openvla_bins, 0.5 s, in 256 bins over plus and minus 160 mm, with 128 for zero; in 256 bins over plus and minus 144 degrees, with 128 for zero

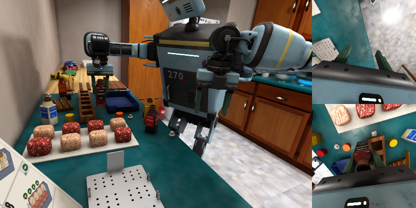R -260 -63 809, -9 94 32, -92 5 -39, 44. L 170 19 540, -7 94 33, 99 10 -7, 72. Base. Camera 378, 7 -94 -32

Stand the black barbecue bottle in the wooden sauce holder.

53 104 202 128 127 128 90 128 128 128 128 128 128 167 128 128 128
